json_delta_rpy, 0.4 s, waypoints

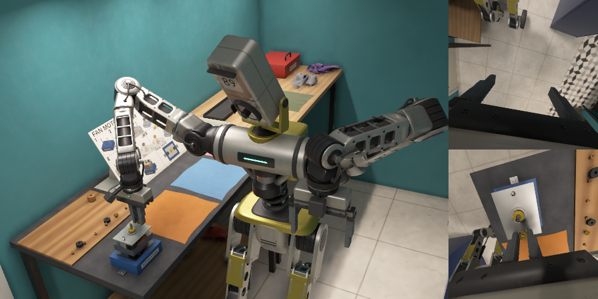R 276 -342 129, 0 0 -100, -1 -100 0, 17. L 364 270 335, 0 0 -100, 0 100 0, 110. Base. Camera 1119 473 970, -76 -44 -47, -46 88 -7

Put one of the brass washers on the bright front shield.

{"right": {"position": {"x": 0.1, "y": 0.0, "z": -4.3}, "grip": 0.13}, "left": {"position": {"x": -0.3, "y": 0.0, "z": 0.0}}}
